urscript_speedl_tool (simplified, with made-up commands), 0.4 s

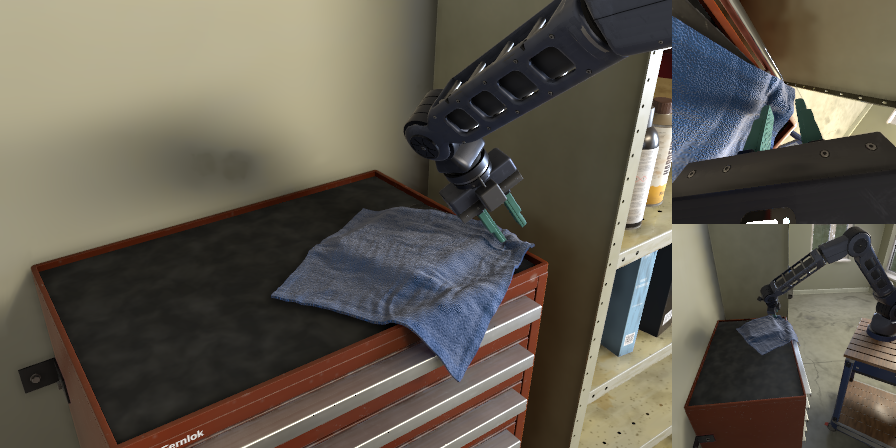R 266 487 912, 56 82 15, 79 -58 20, 30. Camera 1496, -1 46 89, 100 2 0

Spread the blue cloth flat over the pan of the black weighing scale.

speedl(in_tool([0.056, 0.032, -0.107, 0.28, 0.02, 0.02]), a=5)
rq_move(185)
